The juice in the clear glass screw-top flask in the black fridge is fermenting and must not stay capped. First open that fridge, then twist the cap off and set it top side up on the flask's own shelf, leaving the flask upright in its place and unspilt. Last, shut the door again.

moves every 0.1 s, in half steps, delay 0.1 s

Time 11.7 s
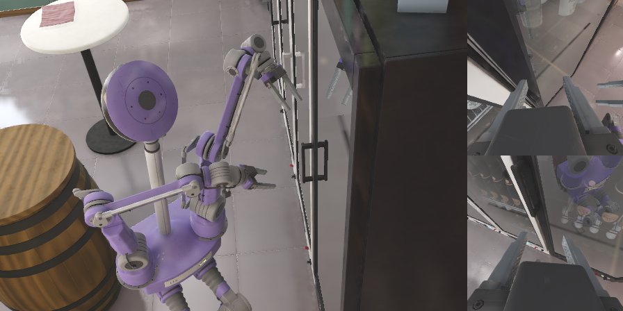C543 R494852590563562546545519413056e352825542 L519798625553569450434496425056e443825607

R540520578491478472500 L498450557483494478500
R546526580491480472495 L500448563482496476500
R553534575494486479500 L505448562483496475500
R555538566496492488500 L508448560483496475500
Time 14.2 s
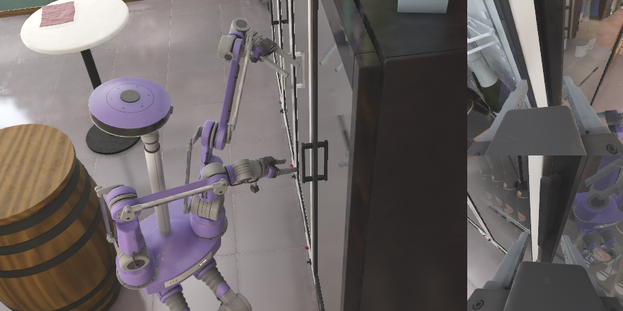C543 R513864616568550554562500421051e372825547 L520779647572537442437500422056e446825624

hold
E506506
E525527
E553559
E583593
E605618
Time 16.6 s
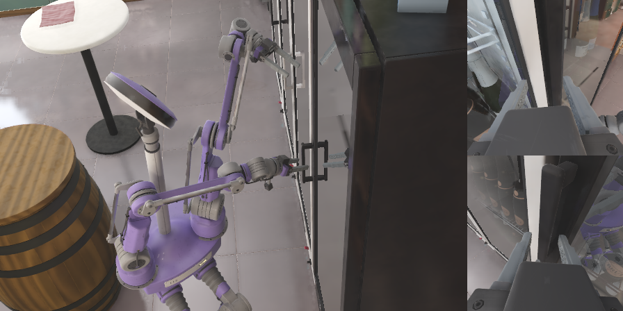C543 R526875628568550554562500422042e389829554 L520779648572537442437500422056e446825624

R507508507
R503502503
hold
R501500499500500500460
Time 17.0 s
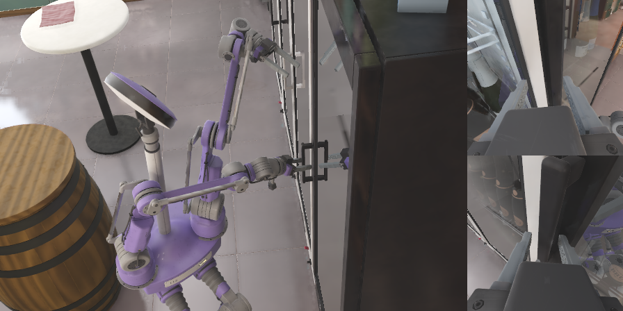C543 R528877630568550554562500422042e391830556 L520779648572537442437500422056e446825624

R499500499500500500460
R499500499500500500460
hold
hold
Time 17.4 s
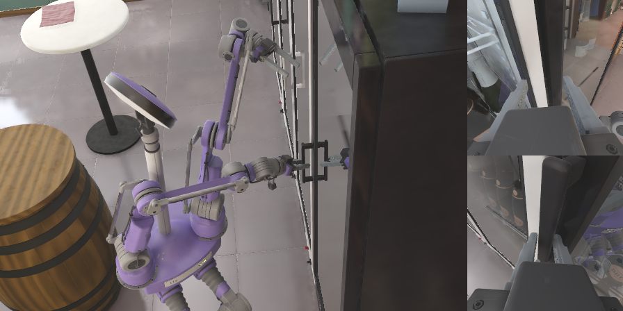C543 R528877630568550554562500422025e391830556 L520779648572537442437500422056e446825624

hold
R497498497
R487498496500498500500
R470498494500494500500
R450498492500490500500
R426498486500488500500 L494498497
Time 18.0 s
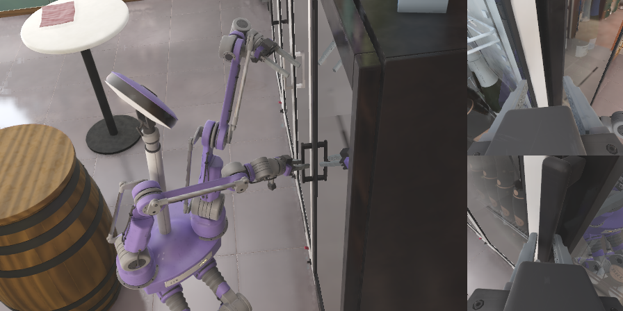C543 R527877630567550555563500422025e390830555 L521779648572537442437500422056e446825624

R409498482499486501500
R413498480499486501500
R417498478499488501500
R415498474499486501500
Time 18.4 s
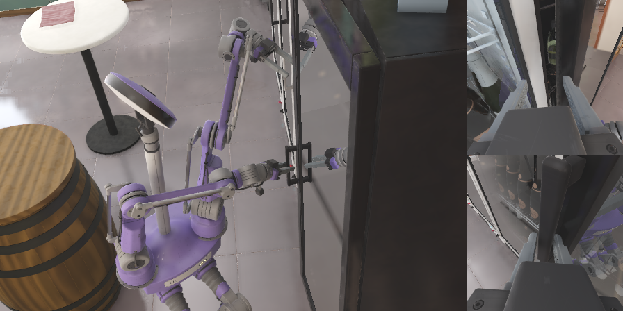C543 R511877627560550562572500430025e378826549 L520779648572537442437500422056e446825624

R412498471499486501500
R415498468500486500500
R419498467500486500500
R419498464500488500500
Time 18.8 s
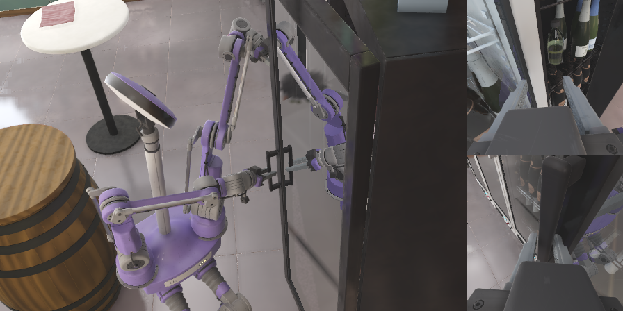C543 R492877622552550569580500440025e364825544 L521779648572537442437500422056e446825624

R419498461499488501500
R422498458499488501500
R423498457500488500500
R424498455500488500500
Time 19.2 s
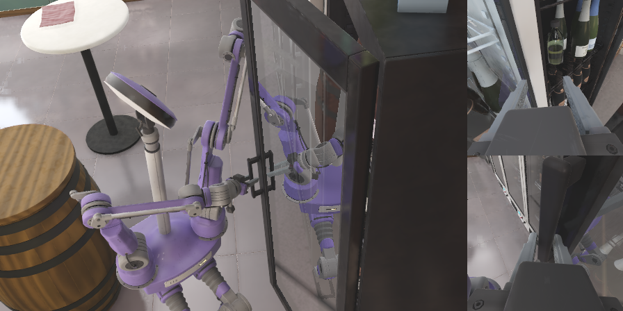C543 R474877614543550575587500450025e349826541 L520779648572537442437500422056e446825624

R426498451500488500500
R427496450500488500500
R431496448500488500500
R432496446500488500500
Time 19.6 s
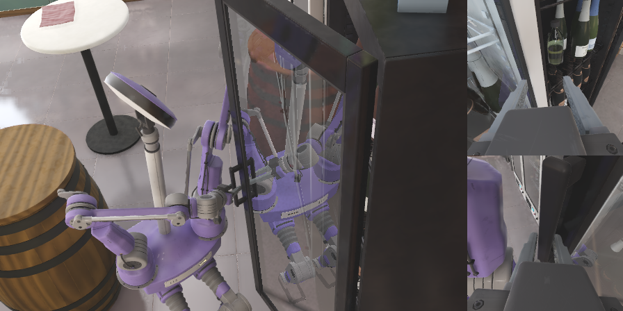C543 R457877604533550580592500462025e334828544 L520779648572537442437500422056e446825624

R434496445500488500500
R442496447500490500500
R453496454500492500500
R463496463500494500500
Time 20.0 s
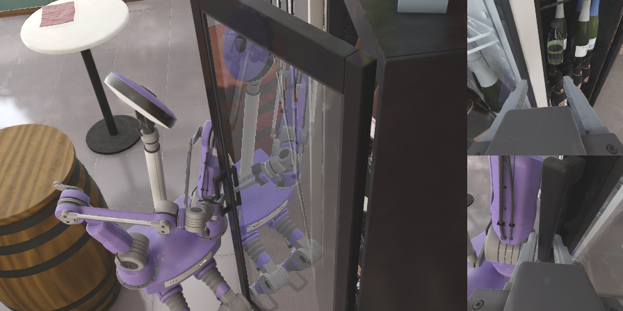C543 R443877593523550583596500473025e326829552 L520779648572537442437500422056e446825624

R472496472500496500500
R484496482500498500500
R494496492
hold
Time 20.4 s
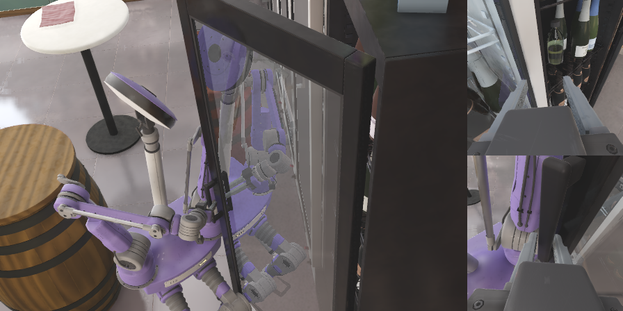C543 R436877587519550585598500479025e324830558 L520779647572537442437500422056e446825624

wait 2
R500496497
R497496494
R494496492500500500500
R492496490
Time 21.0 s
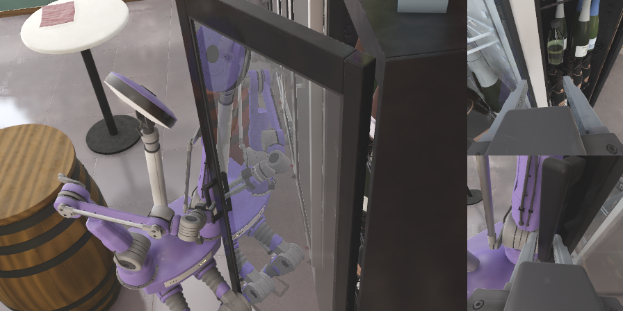C543 R435877586518550585598500479025e324830558 L521779648572537442437500422056e446825624

R492496490
R494496492
R495496493500502500500
hold
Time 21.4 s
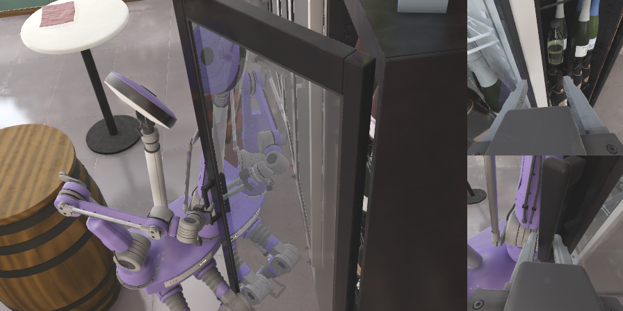C543 R434877585517550585598500480025e324830560 L521779647572537442437500422056e446825624

hold
hold
L501502484503500503500
L503506467503504506500
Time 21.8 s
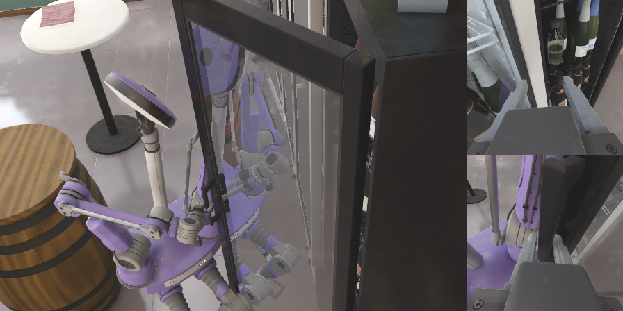C543 R434877585517550585598500480025e324830560 L521779647572537442437500422056e446825624

L503508449505508507500
L501510436507510507500
L500510429507514507500
L501510428507518507500
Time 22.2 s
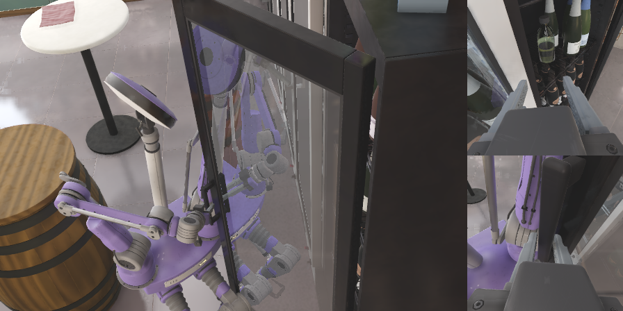C543 R434877585517550585598500480025e324830560 L521781635567543439433500426056e446825620

L508510429504520504500
L512508430501522501508
L517508431500524500500
L524510432497524500514
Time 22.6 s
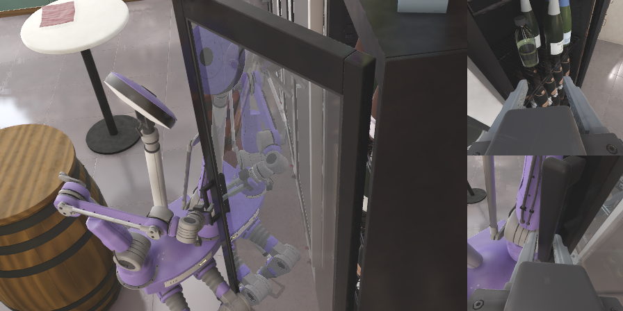C543 R434877585517551585598500480025e324830560 L523783620555547431422500438061e448825617

L530510435496522499500
L530508438497520497507
L531508439497518497500
L535510440497516497503
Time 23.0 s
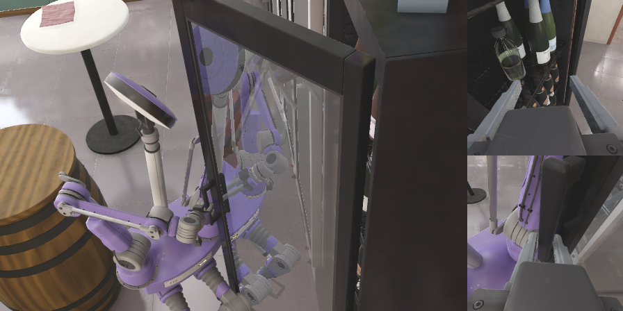C543 R434877585517551584598500480025e324830560 L529785606544545422413500451077e451826615

L540510444496512499500
L544510448496506499500
L544510451
L543510453499496499500
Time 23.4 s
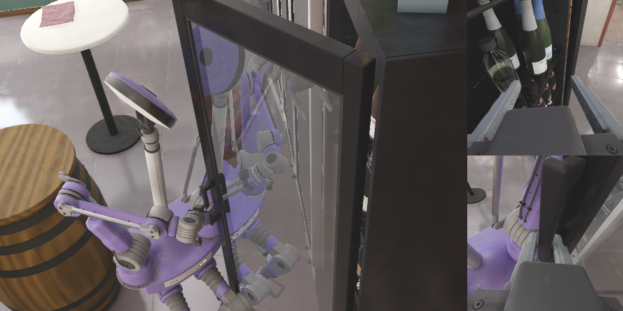C543 R434877585517551584598500480025e324830560 L539787594538542418409500458080e455827614

L537508463
L526506475500494500500
L514504491
L503500497
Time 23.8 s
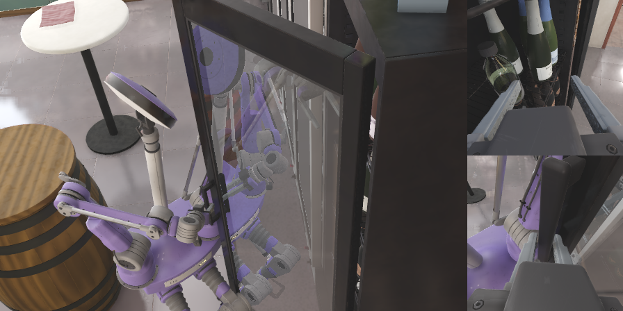C543 R434877585517551584598500480025e324830560 L546789586541542419411499455080e457828612

hold
L500500500
L503500500
L512502490500498500500
L523506481500494500500
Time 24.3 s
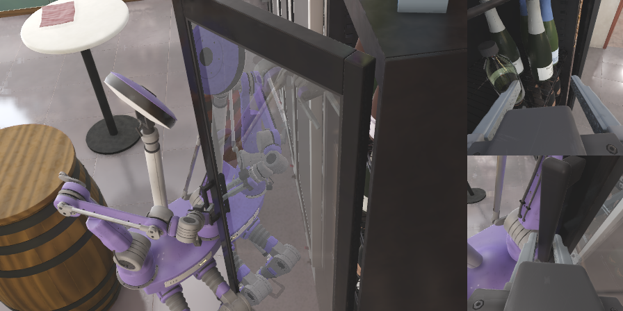C543 R434877585517551584598500480025e324830560 L546789586541542419411500455080e457828612

L533508476500492500500
L540510474500490500500
L544510475499490499500
L544510478499490499500
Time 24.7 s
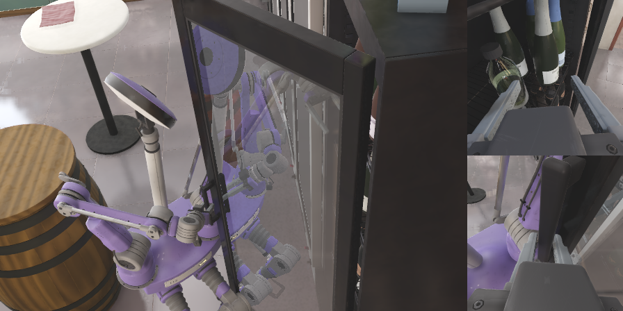C543 R434877585517551584598500480025e324830560 L553791582545542421413499450080e458829611

L547510481499488499500
L549508482497488497500
L549506485497486497500
L548504489497484497500
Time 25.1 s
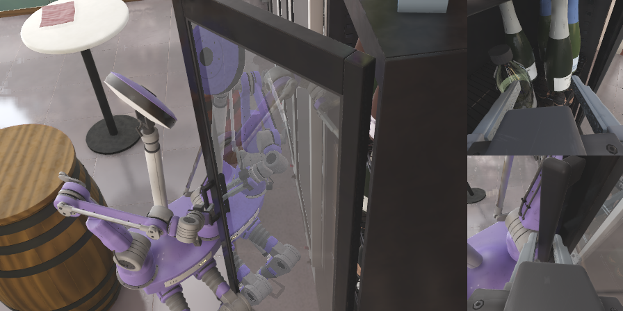C543 R434877585518551584598500480025e324830560 L563793577552540425418500443080e460829609

L544502494497484497500
L537500495497486497500
L521500498499490499500
hold
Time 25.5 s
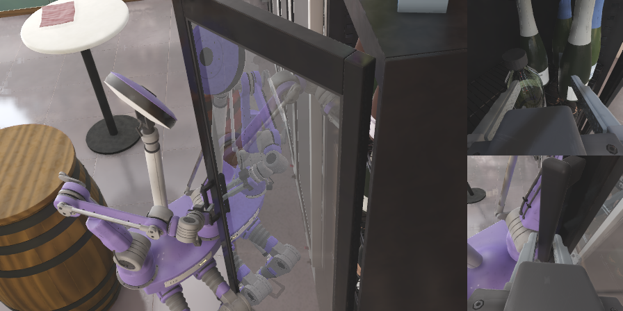C543 R434877585518551584598500480025e324830560 L572794575561538430424500435080e462830608

hold
L511500499500494497500
L527500497498488496500
L538500494497486497500
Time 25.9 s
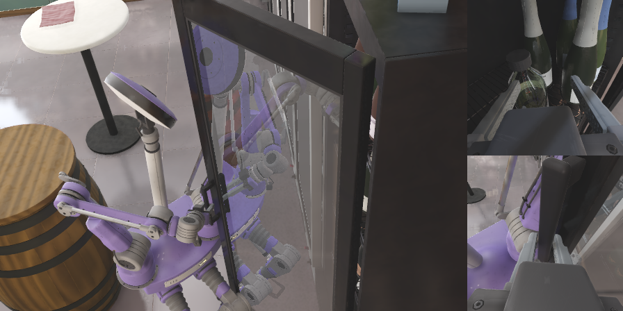C543 R434877585518551584598500480025e324830560 L574794575563537432427500432080e461830607

L546502494496486496500
L549502491494490495500
L548500487493492493494
L547498484491496489500
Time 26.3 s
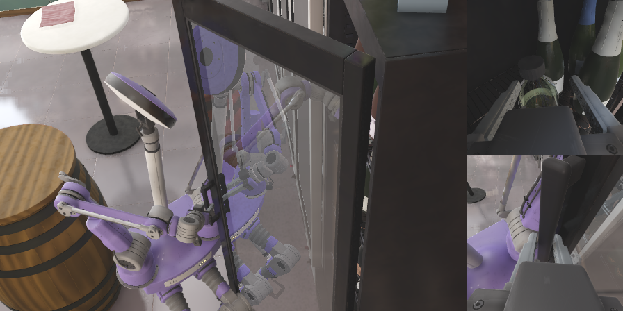C543 R434877584518551584598500480025e324830560 L584794574570533437433500425080e464831607

L543492482490498488489
L535486486490500488500
L524484492490502488497
L511484497491502489500
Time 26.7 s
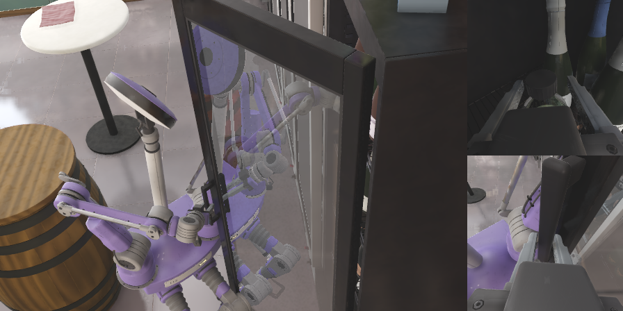C543 R434877585518551584598500480025e324830560 L593792570574522437435500424069e468833606

L501486499492500490500
hold
hold
hold
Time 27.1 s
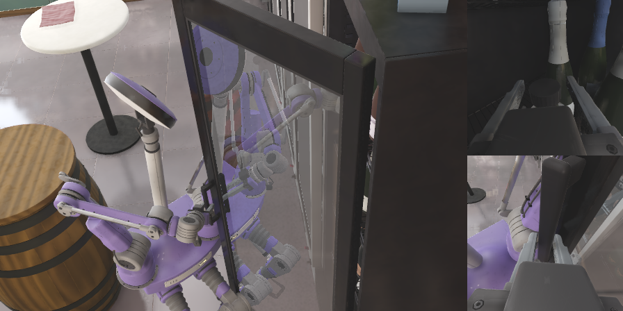C543 R434877585518551584598500480025e324830560 L594790570575514435434500425066e465832605

L500498500500500500460
L500498500500500500460
L500500500500500500460
L500500500500500500460
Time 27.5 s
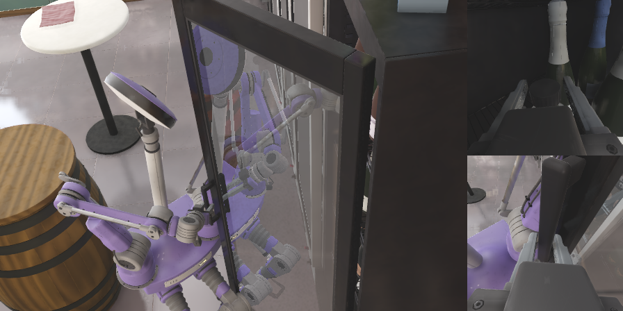C543 R434877585518551584598500480025e324830560 L594790570575514435434500425049e465832606

L500500500500500500490
L500500500500500500490
L500500500500500500490
hold
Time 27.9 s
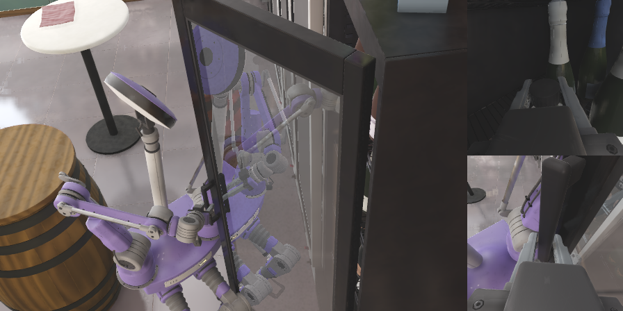C543 R434877585518551584598500480025e324830560 L594790570575514435434500425039e465832606

hold
hold
hold
L500496500
L500492500500498500500
